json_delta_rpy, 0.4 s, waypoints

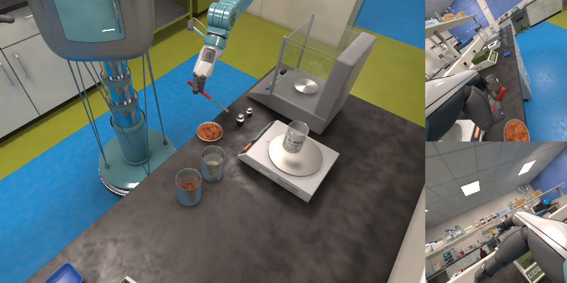R 495 -78 486, 9 99 -10, 92 -5 38, 96, tips 15 -12 123, 21 106 124, 4 106 125. L 384 328 200, 1 -17 -99, -96 28 -6, 1, tips 18 -34 107, 19 -55 108, 7 -45 63. Camera 1074 281 780, -64 10 -76, 11 99 4

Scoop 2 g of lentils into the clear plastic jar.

{"right": {"position": {"x": 0.0, "y": -0.1, "z": 0.0}}, "left": {"position": {"x": -23.2, "y": -54.0, "z": -70.1}, "rotation": {"roll": -1.4, "pitch": 0.4, "yaw": 3.7}, "grip": 0.00, "thumb": {"thumb_x": 0.0, "thumb_y": -2.0, "thumb_z": -1.0}, "index": {"index_x": 1.0, "index_y": 4.0, "index_z": -2.0}, "middle": {"middle_x": 0.0, "middle_y": 0.0, "middle_z": 1.0}}}
